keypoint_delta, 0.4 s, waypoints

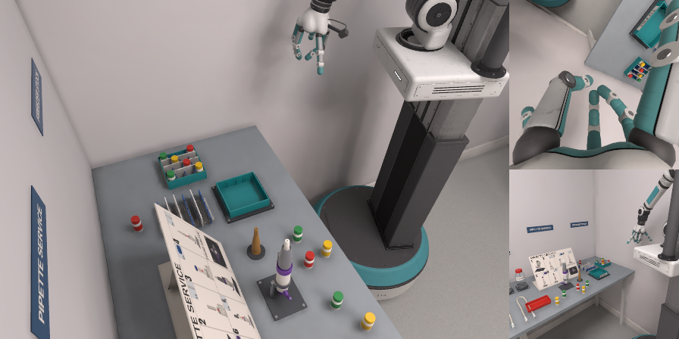R 155 570 1086, -23 97 0, -97 -23 -1, 13, tips 0 -16 147, 113 -37 129, 8 11 146, -8 11 146, -113 -37 129. Base. Camera 947, 0 71 71, 100 0 0

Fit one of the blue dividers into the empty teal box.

R501499501489498500513504501t500510494i497501503m494493495r505493495l503501503 B504503504
